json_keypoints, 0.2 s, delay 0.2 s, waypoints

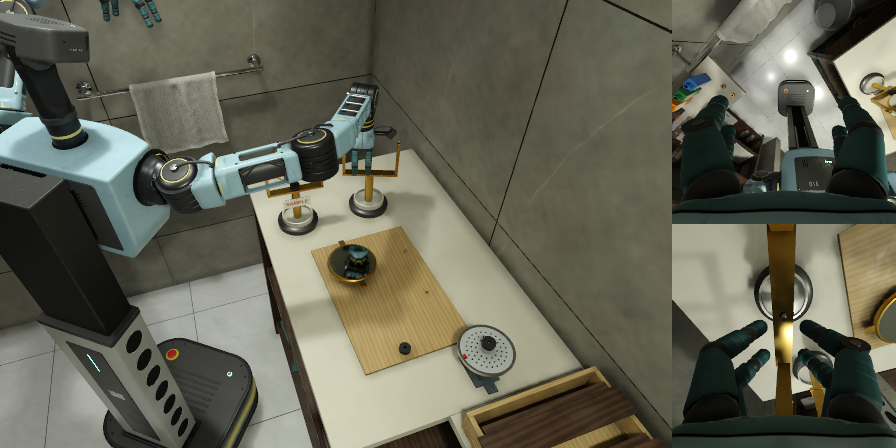R 523 -485 154, 0 0 -100, -96 -27 0, 32, tips 19 -25 131, 19 24 131, -19 24 131, -19 -24 131. L 492 147 514, 0 0 -100, 0 -100 0, 112, tips 19 66 131, 19 -66 131, -19 -66 131, -19 66 131. Base. Camera -524 -781 986, 67 24 -70, 33 -94 -1
{"right": {"points": [523.5, -485.0, 273.9, 548.4, -478.1, 153.8, 497.9, -492.3, 154.0], "thumb": [18.7, -24.6, 131.1], "index": [18.6, 24.0, 131.0], "middle": [-18.6, 24.0, 131.0], "ring": [-18.6, -24.4, 130.9]}, "left": {"points": [492.1, 147.2, 633.9, 492.0, 81.4, 513.9, 491.9, 213.1, 514.0], "thumb": [18.6, 66.1, 131.1], "index": [18.6, -66.1, 131.0], "middle": [-18.6, -66.1, 131.0], "ring": [-18.6, 66.1, 131.0]}, "base": [0.0, 0.0, 0.000]}

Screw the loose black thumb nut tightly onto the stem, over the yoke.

{"right": {"points": [431.9, -533.2, 295.2, 454.7, -520.6, 175.2, 409.1, -546.2, 175.3], "thumb": [18.7, -25.2, 131.3], "index": [18.6, 25.1, 131.3], "middle": [-18.6, 24.7, 131.2], "ring": [-18.6, -24.0, 130.8]}, "left": {"points": [491.3, 147.5, 634.2, 491.5, 81.6, 514.2, 491.3, 213.3, 514.2]}, "base": [0.1, -0.1, 0.000]}
